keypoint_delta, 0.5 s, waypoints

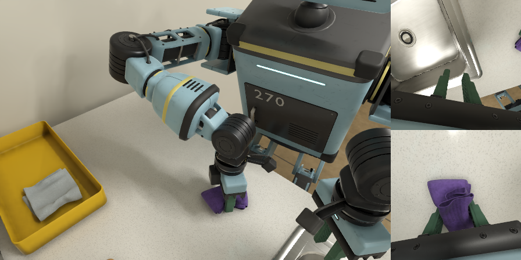R 76 541 386, 0 100 0, 14 0 -99, 46. L 227 440 213, 0 100 0, -13 0 99, 26. Base. Camera 1463, 0 64 77, 100 0 0

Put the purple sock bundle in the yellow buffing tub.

R500501500503500478497500522 L500500500 B500500500
